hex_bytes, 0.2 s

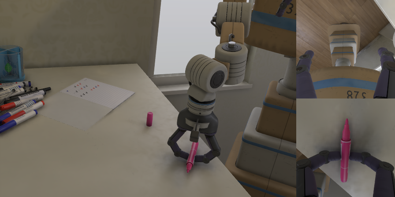R 146 480 632, 1 100 3, -96 0 27, 11, tips 0 -15 129, 0 13 129. L 413 138 786, 0 100 0, -90 0 43, 126, tips 0 75 146, 0 -74 147. Camera 482, 4 45 89, 100 -9 0

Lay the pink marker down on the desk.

84184177C7D28637E7FFF800800800800800800800800800800800800000800800800800800800
